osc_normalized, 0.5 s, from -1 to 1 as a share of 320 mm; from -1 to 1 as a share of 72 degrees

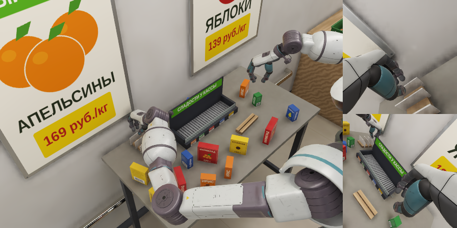R 619 -330 264, 0 0 -100, 88 47 0, 24, tips 21 36 153, 34 80 155, 9 80 154. L 908 246 97, 20 15 -97, -98 -4 -21, 13, tips 22 -41 154, 34 -75 155, 9 -75 155. Base. Camera -105 829 1338, 55 -44 -70, -66 -75 -5

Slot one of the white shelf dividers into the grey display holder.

[0.000, 0.000, 0.000, 0.000, 0.000, 0.000, 0.59, 0.000, 0.000, 0.000, 0.000, 0.000, 0.000, 0.000, 0.000, 0.000, 0.026, 0.000, -0.080, -0.007, 0.055, 0.007, 0.79, 0.000, 0.000, 0.000, 0.000, 0.000, 0.000, 0.000, 0.000, 0.000, 0.000, 0.000, 0.000]
